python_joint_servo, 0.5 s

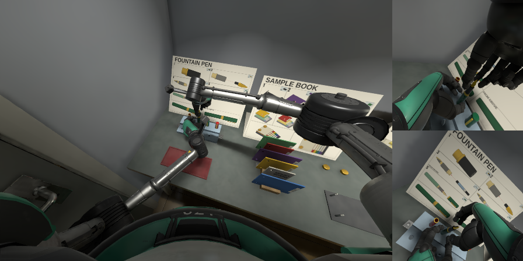R joints 75 17 -88 84 36 -81 87, 555 -2 123, 0 -1 -100, 97 -25 0, 30, tips 15 24 124, 24 69 125, 6 69 125, -10 40 66, -22 39 59. L joints 16 5 -47 86 -50 -63 146, 546 4 60, 77 -40 -50, -46 -89 0, 24, tips 15 -27 124, 24 -66 126, 6 -66 125, -10 -40 66, -22 -39 59. Torso joints 324. Base. Head 1 50. Camera 99 2 572, 60 1 -80, 2 -100 0
right.servo_j([1.306, 0.303, -1.541, 1.472, 0.624, -1.413, 1.511])
right.gripper.move(0.030)
right.move_thumb(0.015, 0.024, 0.124)
right.move_index(0.024, 0.069, 0.125)
right.move_middle(0.006, 0.069, 0.125)
right.move_ring(-0.010, 0.040, 0.066)
right.move_little(-0.022, 0.039, 0.059)
left.servo_j([0.275, 0.091, -0.824, 1.509, -0.870, -1.101, 2.553])
left.gripper.move(0.024)
left.move_thumb(0.015, -0.027, 0.124)
left.move_index(0.024, -0.066, 0.126)
left.move_middle(0.006, -0.066, 0.125)
left.move_ring(-0.010, -0.040, 0.066)
left.move_little(-0.022, -0.039, 0.059)
torso.move(0.324)
base.move(0.000, 0.000, 0.000)
head.move(0.018, 0.874)

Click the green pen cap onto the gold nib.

right.servo_j([1.326, 0.643, -1.555, 1.681, 0.851, -0.945, 0.826])
right.move_little(-0.021, 0.039, 0.058)
left.servo_j([0.150, 0.136, -0.839, 1.662, -0.980, -1.188, 2.631])
left.move_thumb(0.014, -0.027, 0.124)
left.move_index(0.024, -0.067, 0.126)
left.move_ring(-0.010, -0.040, 0.065)
left.move_little(-0.022, -0.039, 0.060)
head.move(0.017, 0.874)
